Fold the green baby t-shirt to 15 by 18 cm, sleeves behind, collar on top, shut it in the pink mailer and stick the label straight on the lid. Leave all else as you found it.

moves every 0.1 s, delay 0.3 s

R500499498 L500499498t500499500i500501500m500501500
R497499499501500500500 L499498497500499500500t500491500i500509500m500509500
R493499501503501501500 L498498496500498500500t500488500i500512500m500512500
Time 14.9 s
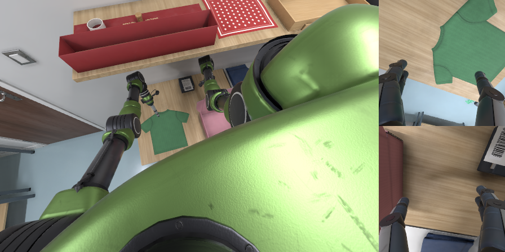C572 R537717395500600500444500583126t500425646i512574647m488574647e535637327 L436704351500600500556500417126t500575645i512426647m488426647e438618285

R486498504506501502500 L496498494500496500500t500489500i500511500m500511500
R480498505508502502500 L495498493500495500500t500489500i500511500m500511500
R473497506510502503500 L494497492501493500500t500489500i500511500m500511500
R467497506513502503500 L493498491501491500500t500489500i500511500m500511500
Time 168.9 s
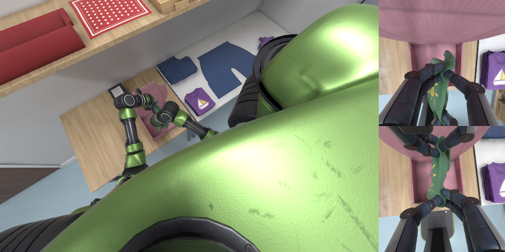C572 R452683325484590540582489557000t500493644i512506648m488507648e550652274 L437682346496597524587491549000t500511645i512496647m488497648e441650242

B500515500
B500527500
B500537500
B500547500
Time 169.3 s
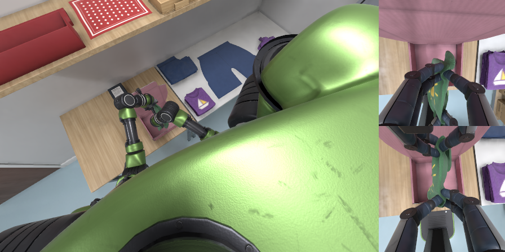C572 R452683325484590540582489557000t500493644i512506648m488507648e549652273 L437682346496597524587491549000t500511645i512496647m488497648e440650241

B500555499
B500560499
B500562500
B500563500
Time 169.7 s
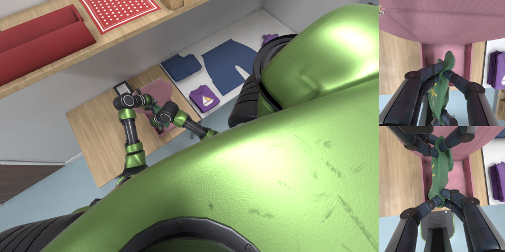C572 R450681321484590540582490557000t500493644i512506648m488507648e545650269 L435681343496597524587492549000t500511645i512496647m488497648e436648236

B500563499
B500560499
R501499499 B500554500
B500546500
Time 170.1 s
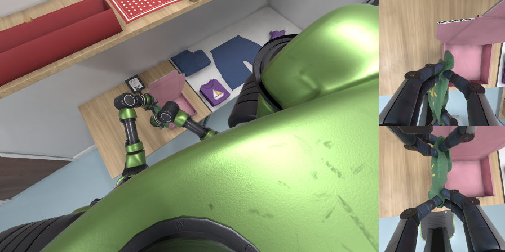C572 R455682323484590540581489557000t500493644i512506648m488507648e550652271 L440682345496597524586491550000t500511645i512496647m488497648e441650239

B500537500
B500527500
B500516500
hold
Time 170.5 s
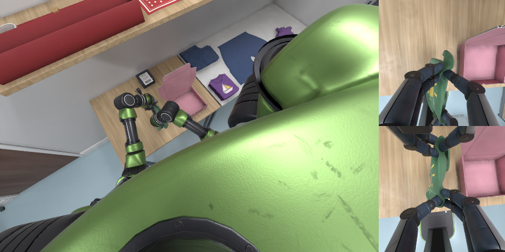C572 R448684323485590540582489556000t500493644i512506648m488507648e546654271 L434684344497597524587491548000t500511645i512496647m488497648e437652240

hold
hold
hold
hold
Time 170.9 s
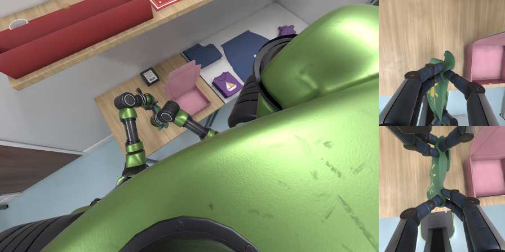C572 R454681322484590540582489556000t500493644i512506648m488507648e552651271 L439681344496597524587491549000t500511645i512496647m488497648e442649240

hold
hold
hold
hold
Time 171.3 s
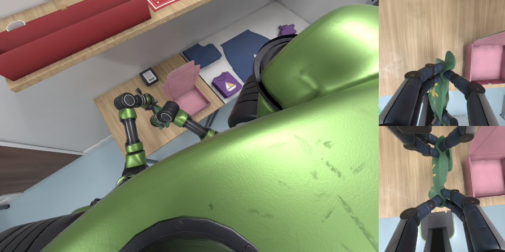C573 R457684320483590540581490558000t500493644i512506648m488507648e554654270 L442684341496597524586491550000t500511645i512496647m488497648e446652237

hold
R501503499 L501502499
R500506499500500499500 L500506499
R500511498 L500511498500500499500
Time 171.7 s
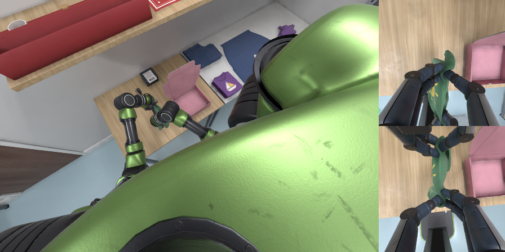C572 R453681322484590540582489556000t500493644i512506648m488507648e550651271 L438681344496597524587491549000t500511645i512496647m488497648e441649239

R500514498499500499500 L500514499500500498500
R500518498499500498500 L500518499499500498500
R500520499499500498500 L500520499499500498500
R500521499499500498500 L500522499499500498500
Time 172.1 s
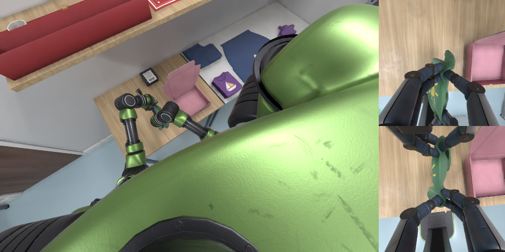C572 R453683322485590540582489556000t500493644i512506648m488507648e550651270 L438683343496597524587491549000t500511646i512496647m488497648e441649238

R500521498499500498500 L499521498500500497500
R500519498499501497500 L499520498500500497500
R498518497 L498518497499500498500
R496517495499500498500 L496517496499500498500
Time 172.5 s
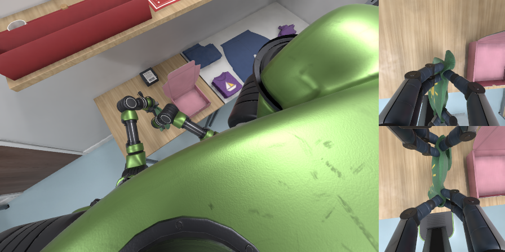C572 R453690322487591539582488557000t500493644i512506648m488507648e550651271 L438690343499597523587489549000t500511646i512496647m488497648e441649238

R492516493498500499500 L492516494498500499500
R488514491498500499500 L488515491498500499500
R485514489498500499500 L485513489498500499500
R484513487498500498500 L483513488498500498500
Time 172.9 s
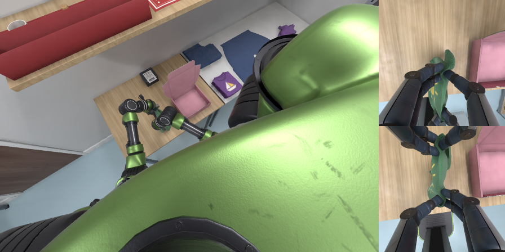C572 R452697321490592538581486556000t500493644i512506648m488507648e549651271 L437697343502598522586487549000t500511646i512496647m488497648e440649238

R483513487498501499500 L483514488498501498500
R484513488497501499500 L484514488498501499500
R486514489497500500500 L486514489497500500500
R487514490496500500500 L487514490497500501500
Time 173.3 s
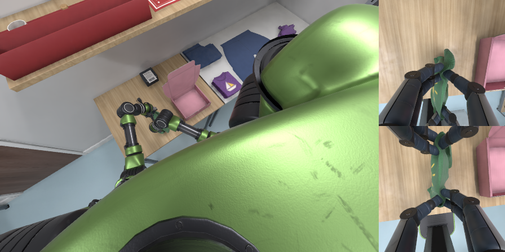C572 R448702318491593536581486556000t500493644i512506648m488507648e545652274 L433702340503598519586487549000t500511646i512496647m488497648e439649237

R488515490496500501500 L487515490496500501500
R487514490496500501500 L487514490496500500500
R487514490497500501500 L487514490496500500500
R487514490497500500500 L486514490497500500500
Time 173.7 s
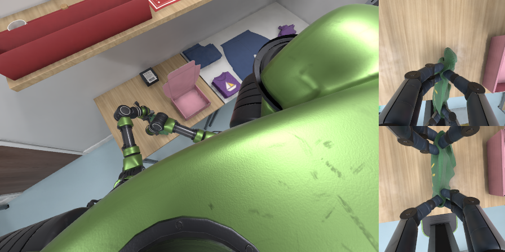C572 R442708314493594532582487556000t500493644i512506648m488507648e541652276 L427708336505599516586488549000t500511646i512496647m488497648e438649237

R487514490496501500500 L487515490497501501500
R488513490 L489513491497501501500
R490511492497500501500 L491511493497500500500
R493508494 L493508494498500500500
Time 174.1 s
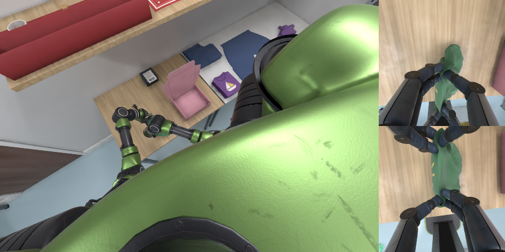C572 R437713311493596528582490557000t500493644i512506648m488507648e537652277 L422713332505599511586490550000t500511645i512496647m488497648e437649238

R496506496498500501500 L495506496
R498503497 L497503497499500501500
hold
hold
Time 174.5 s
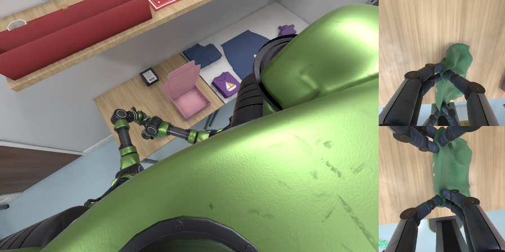C572 R433718308492597525582492557000t500493644i512506648m488507648e534652278 L418718329504600508587492549000t500511645i512496647m488497648e435649239

hold
R499501498 L499500498
R497502497 L497501497499500500500
R494504495499500501500 L494504495
R492505494498500501500 L492505494498500501500
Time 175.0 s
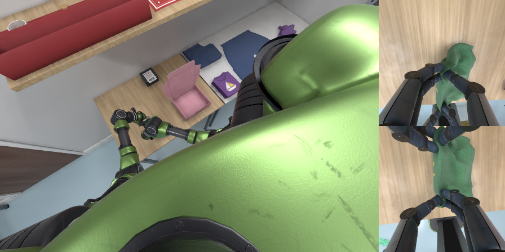C572 R432719307492597524582493557000t500493644i512506648m488507648e533652279 L417719329504600507587493549000t500511645i512496647m488497648e435649239

R490507492497500502500 L490507492497500502500
R488508491497500502500 L488508491497500502500
R487509490496500502500 L487509491497500502500
R486509490496500502500 L486510490496500502500
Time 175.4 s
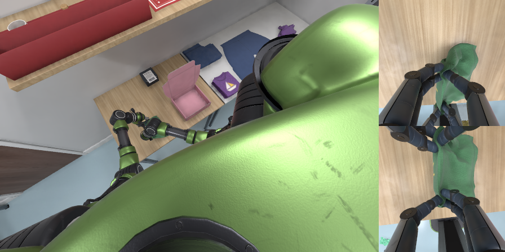C572 R431720306492597523582494557000t500493644i512506648m488507648e531652279 L416720328504600506587494550000t500511645i512496647m488497648e434648239

R486509490496500502500 L486510490496500502500
R486510490497500502500 L486510490496500502500
R486510490496500503500 L486509491496500503500
R487510490496500503500 L486509491496500503500
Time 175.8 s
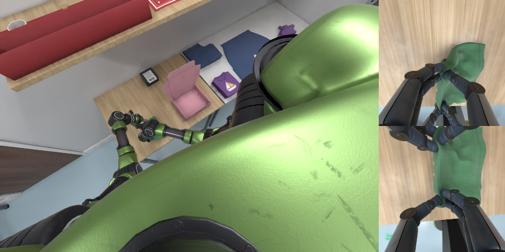C572 R426723303490598519582498557000t500493644i512506648m488507648e528652280 L411723325501600502587498550000t500511645i512496647m488497648e433648240

R487510491495500504500 L487509491495500504500
R487509491494500505500 L487510491494500505500
R487510491493500506500 L487510491493500506500
R487509492493500506500 L487510491493500506500
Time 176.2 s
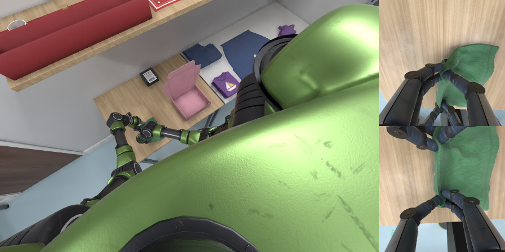C572 R421727300487598514582502557000t500493644i512506648m488507648e523651281 L406727321499600497587502550000t500511645i512495647m488497648e431647241

R489509492493499505500 L488508492494500505500
R490508493494499505500 L490507493495500504500
R492505494496500504500 L493505495496500503500
R495503496497500503500 L495504496497499503500
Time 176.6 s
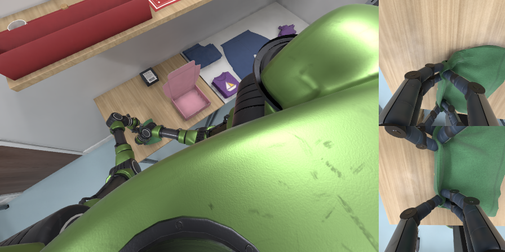C572 R416731297481598507582511556000t500493644i512506648m488507648e519650282 L401731318493599490586511549000t500511645i512495647m488497648e430646244

R498502497
hold
hold
hold
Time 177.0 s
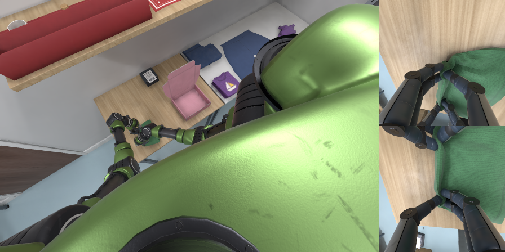C572 R412733294476597501581520556000t500493644i512506648m488507648e517650283 L397733316488598483586519548000t500510645i512495647m488497648e429645246

R501500499499500501500m500479488 L500500500499500501500i500519489
R500500499499500502500t500513493i500488493m500488493 L500500499499500502500t500483491i500510493m500512492
R500501499498500503500t500495499i500505497m500505497 L499500499498500503500t500501497i500493498m500493497
R499501499497500504500t500482501i500517499m500516499 L499500498497501504500t500514500i500482500m500481499
R498501498496500506500t500480502i500519500m500518500 L498500498496501506500t500518501i500481500m500479499
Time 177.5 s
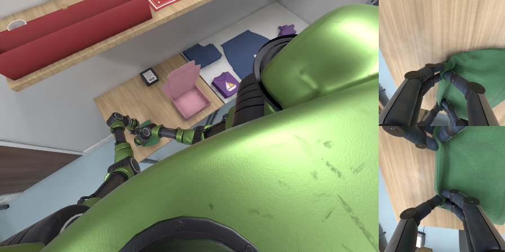C572 R411734294475597500580521556000t500493644i512506648m488507648e516649283 L396734315487598482585520549000t500510645i512495647m488496648e428645246

R497500497495500507500t500483502i500516501m500515501 L498500497495500507500t500516502i500484501m500483501
R497500496495500507500t500494501i500511500m500511500 L497500497495500508500t500506501i500493500m500493500
R497500496495500507500t500499500i500508500m500508500 L496500496495500508500i500498500
R496500496495500508500 L496499496495500507500t500501500i500501500
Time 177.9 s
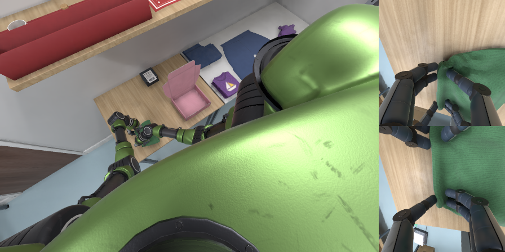C572 R410734293471596496579526555022t500479645i512518646m488519646e516650283 L395734315482596479584526547023t500521645i512481646m488481646e429645247

R496499496495500508500t500501500m500504501 L495498495495500507500
R495497495495501507500i500502501m500502501 L494496495495500507500t500501500
R495496495496500506500i500501501m500501501 L494495495496500506500
R496496496497500505500i500499501m500500501 L496494496497500505500
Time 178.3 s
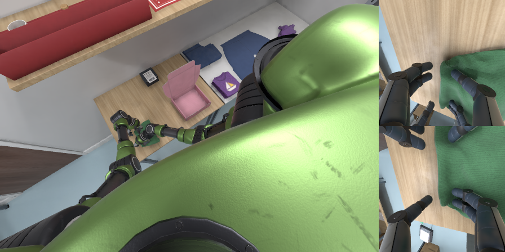C572 R409734292464593491577535554037t500473646i512528646m488527646e516650284 L394734314475593474582535546035t500527645i512474646m488474646e430645248

R497496497498500504500m500498501 L497495497498500503500t500500501
Ri500498500 L499497498
R500498498499500501500i500498500m500497501 Lt500499500
Ri500497500m500497500
